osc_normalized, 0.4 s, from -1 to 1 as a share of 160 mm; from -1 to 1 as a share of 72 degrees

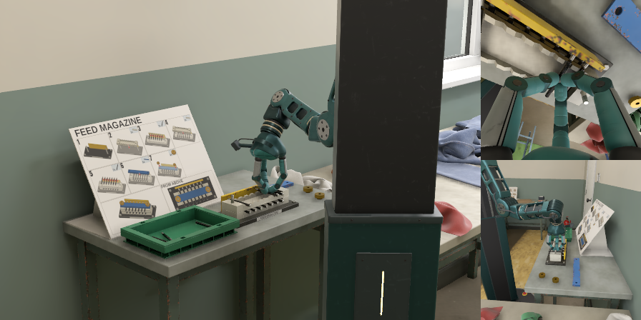R 376 237 60, 0 0 -100, 75 -66 0, 3, tips 0 -12 151, 8 4 150, -8 5 150. Base. Camera -1674 256 707, 96 3 -27, 3 -100 0

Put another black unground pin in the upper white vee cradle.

[0.002, -0.001, 0.003, 0.010, -0.014, 0.000, 0.89, 0.000, -0.032, 0.013, 0.033, 0.019, 0.013, -0.031, 0.020, 0.015, 0.000, 0.000, 0.000]
